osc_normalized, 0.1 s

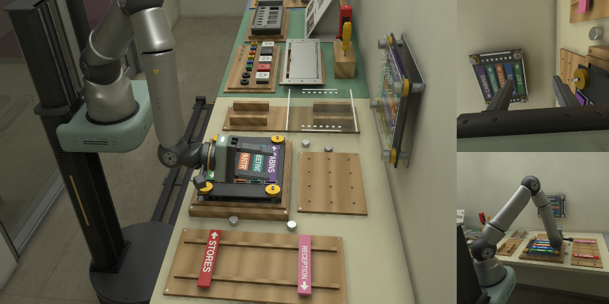R 535 -295 137, 99 0 -12, -12 0 -99, 63. Base. Camera 606 -1127 786, -15 79 -59, 99 14 -7

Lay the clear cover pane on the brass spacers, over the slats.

[0.000, 0.000, 0.000, 0.000, 0.000, 0.000, -0.15, 0.000, 0.104, 0.000]
